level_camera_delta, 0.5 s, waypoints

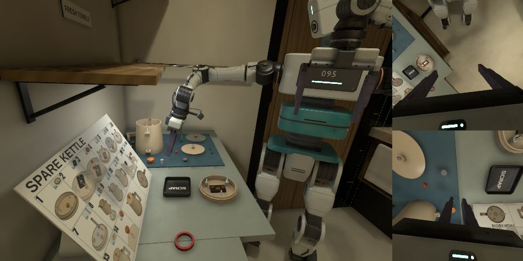R -102 380 741, -25 97 2, -10 0 -100, 26. L 359 123 503, 0 100 0, 92 0 -40, 128. Base. Camera 1261, 2 35 94, 100 -5 0

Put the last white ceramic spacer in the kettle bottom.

R470528521501490500500 L500500500 B500500500
